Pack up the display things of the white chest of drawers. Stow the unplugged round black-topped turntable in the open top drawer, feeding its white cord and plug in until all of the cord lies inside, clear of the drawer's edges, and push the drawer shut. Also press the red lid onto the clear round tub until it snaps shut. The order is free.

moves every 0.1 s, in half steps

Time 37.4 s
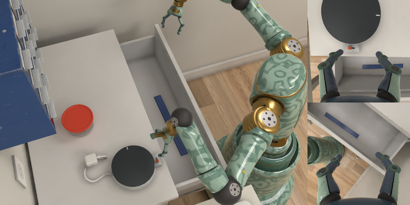C558 R514756494476589461415500552058t500465597i500534597e584739516 L498769374459590489471498596057t500536597i500468597e551755331

L537500483501494492500
hold
L504498501
hold
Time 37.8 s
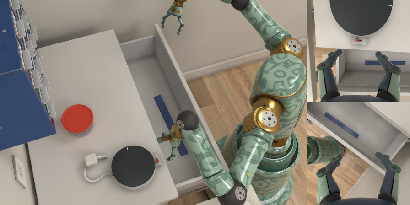C558 R514757494476589461415500552058t500465597i500534597e584739516 L505770371464592488467499594058t500535597i500466597e553756329

Lt500499500
L498506500t500496500i500505500
L492518497t500490500i500514500
L484534496498500500500t500496500i500506500
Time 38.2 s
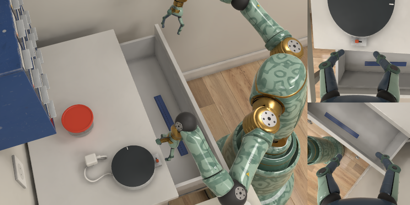C558 R514757494476589461415500552058t500465597i500534597e584739516 L504772371464592488467499594050t500531597i500470597e554757329

L478548497498502502500t500503500i500496500
L478550497498502502500
L486544496
L492536499
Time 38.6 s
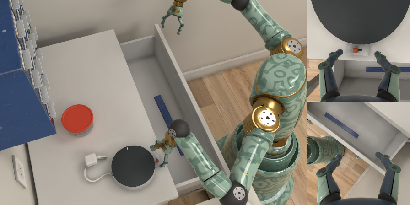C558 R514757494476589461415500552058t500465597i500534597e584739516 L499783370463592487468500595055t500534597i500467597e554758329

L498530500
L500524500
L500516500
L502508500
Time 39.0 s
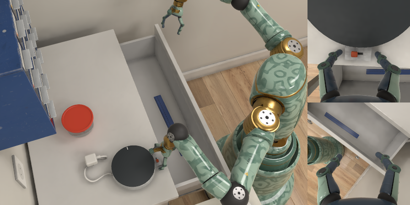C558 R514756494476589461415500552058t500465597i500534597e584739516 L498788370463592487468500595056t500534597i500467597e555758328

L502502500
hold
hold
Lt500494500i500504500
hold
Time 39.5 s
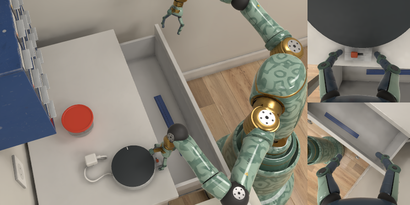C558 R514757494476589461415500552058t500465597i500534597e584739516 L498788370463592487468500595052t500531597i500468597e555758328

hold
Lt500499500i500504500
Li500504500
Lt500499500i500504500
Lt500504500i500505500
Li500501500
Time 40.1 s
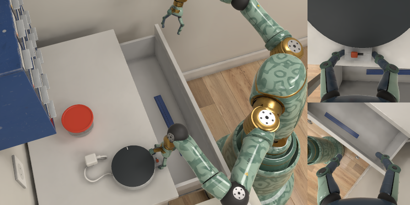C558 R514757494476589461415500552058t500465597i500534597e584739516 L498788370463592487468500595045t500529597i500473597e555758328

Lt500489498i500515497
Lt500473492i500533486
Lt500463483i500544470
Lt500463481i500544466
